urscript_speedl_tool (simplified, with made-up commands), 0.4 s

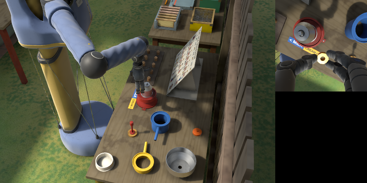R -45 1322 1353, 0 100 0, 19 0 -98, 20, tips 0 -20 176, 15 23 177, -15 22 177. Base. Camera 1507, -3 71 71, 100 4 0

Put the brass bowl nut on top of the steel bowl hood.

speedl(in_tool([0.119, -0.123, -0.025, -0.01, 0.00, -0.70]), a=5)
rq_move(246)
set_thumb([0.000, 0.000, 0.000])
set_index([0.000, 0.000, 0.000])
set_middle([0.000, 0.000, 0.000])
set_base([0.000, 0.000, 0.000])
